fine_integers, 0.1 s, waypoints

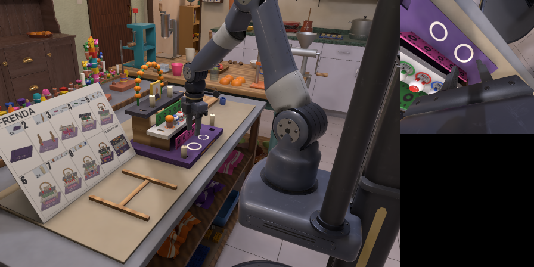R 444 -150 112, 0 0 -100, -86 51 0, 45. Base. Camera 11 779 595, 36 -82 -44, -91 -42 4
44363,-15007,11150,-15498,27279,9,4458,0,0,0

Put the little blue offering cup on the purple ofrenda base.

44598,-24723,11430,-11491,29241,27,5179,-1,50,-3
